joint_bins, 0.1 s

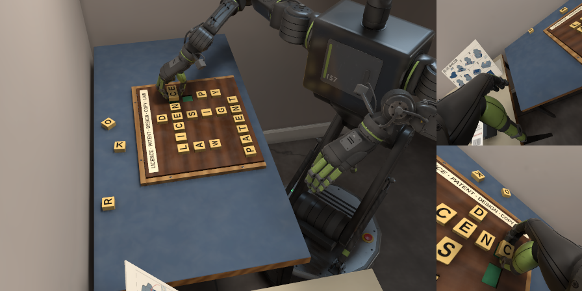R joints 100 118 -113 128 45 -59 61, 290 -522 47, 0 0 -100, 79 -61 0, 29, tips 15 25 124, 24 69 125, 7 69 125, -10 42 56, -22 42 51. L joints 99 58 -78 131 79 -74 46, 402 141 221, 1 0 -100, -87 50 -1, 96, tips 15 12 123, 21 -106 124, 4 -106 125, -13 -107 122, -28 -104 102. Torso joints 364. Base. Camera 1100 395 1016, -53 -46 -71, -66 75 0

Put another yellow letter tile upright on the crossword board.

128 128 126 128 126 129 129 39 128 128 128 128 128 128 128 128 128 128 128 128 128 128 128 128 128 128 128 128 128 128 255 128 128 128 128 128 128 128 128 128 128 128 128 128 128 128 128 128 128 128
